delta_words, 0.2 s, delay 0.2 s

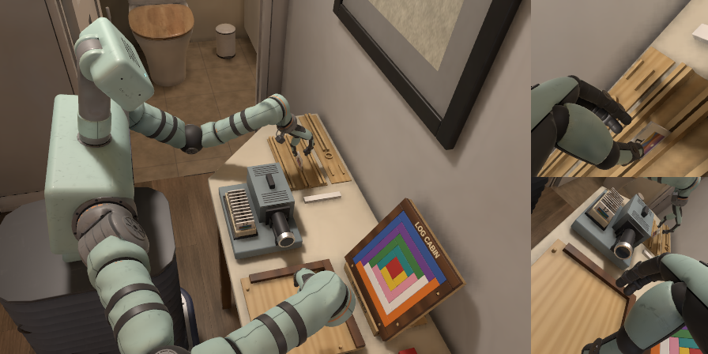R 115 841 478, 0 100 0, -9 0 100, 68, tips 13 -1 104, 18 80 105, 4 79 105. L 158 943 1064, 0 100 0, -97 0 -25, 22, tips 13 -22 105, 18 -57 106, 4 -57 105. Base. Camera 1013, 3 71 71, 100 -5 0

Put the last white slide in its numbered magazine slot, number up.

R right 0 open 1t500499501i500500500 L down 13 tipaway 0 close 20t500489500i500512500m500510500 B500500500
